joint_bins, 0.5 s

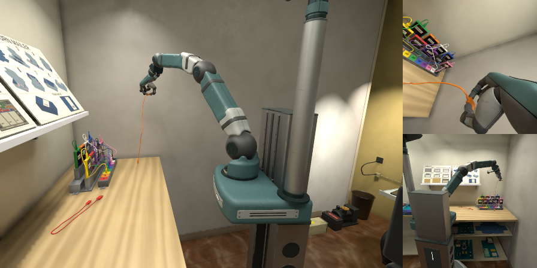R joints 50 31 52 52 -42, 499 -539 478, -15 -45 -88, 95 -31 0, 5, tips 17 33 106, 18 60 107, 6 45 63. Torso joints 650. Base. Camera 254 696 501, -6 -98 -20, -100 6 3

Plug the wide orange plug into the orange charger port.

127 129 126 129 128 0 128 128 128 128 128 128 128 128 128 128 131 128 128
